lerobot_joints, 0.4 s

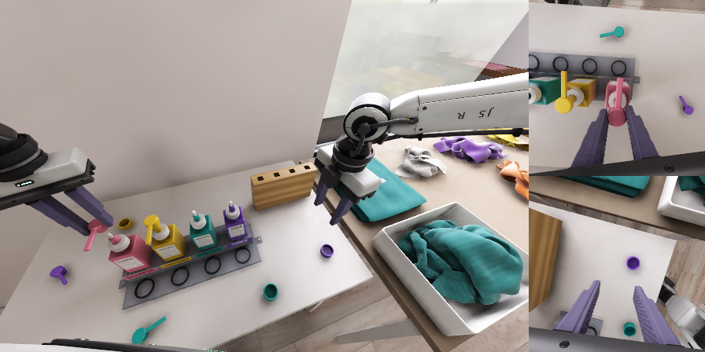R joints 117 30 -120 107 -71 69 127, 430 -130 197, 0 0 -100, -86 -50 0, 54. L joints 105 90 -91 128 99 -101 75, 311 385 247, 0 0 -100, -59 81 0, 28. Torso joints 395. Base. Camera 151 8 587, 71 7 -70, 10 -100 0
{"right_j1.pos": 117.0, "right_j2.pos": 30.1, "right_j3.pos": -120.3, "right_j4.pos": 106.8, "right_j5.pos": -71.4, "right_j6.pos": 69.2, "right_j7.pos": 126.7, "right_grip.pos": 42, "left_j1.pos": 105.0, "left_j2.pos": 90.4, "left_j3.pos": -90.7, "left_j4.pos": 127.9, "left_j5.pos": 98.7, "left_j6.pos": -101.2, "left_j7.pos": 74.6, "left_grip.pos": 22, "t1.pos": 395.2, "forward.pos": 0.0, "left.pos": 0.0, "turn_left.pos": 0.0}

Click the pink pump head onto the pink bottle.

{"right_j1.pos": 117.0, "right_j2.pos": 30.1, "right_j3.pos": -120.4, "right_j4.pos": 106.8, "right_j5.pos": -71.4, "right_j6.pos": 69.2, "right_j7.pos": 126.7, "right_grip.pos": 42, "left_j1.pos": 103.7, "left_j2.pos": 91.1, "left_j3.pos": -91.5, "left_j4.pos": 128.7, "left_j5.pos": 97.4, "left_j6.pos": -99.4, "left_j7.pos": 76.5, "left_grip.pos": 14, "t1.pos": 395.2, "forward.pos": 0.0, "left.pos": 0.0, "turn_left.pos": 0.0}
